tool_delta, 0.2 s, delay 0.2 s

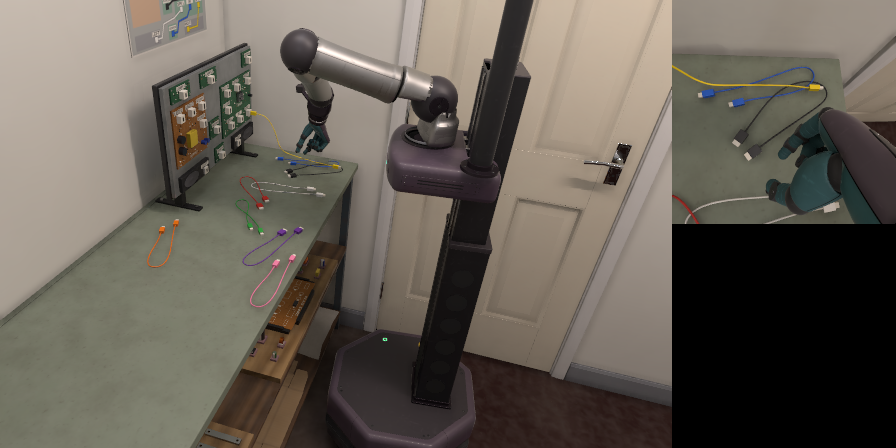R -68 697 1565, -53 84 -9, 58 43 70, 14, tips 15 26 124, 15 67 126, 7 43 74, -10 41 66, -21 39 60. Base. Camera 1667, 4 53 85, 100 -7 0

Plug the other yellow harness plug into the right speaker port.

R486541497484466484501t500500500i499500499m500500500r500500499l500500500
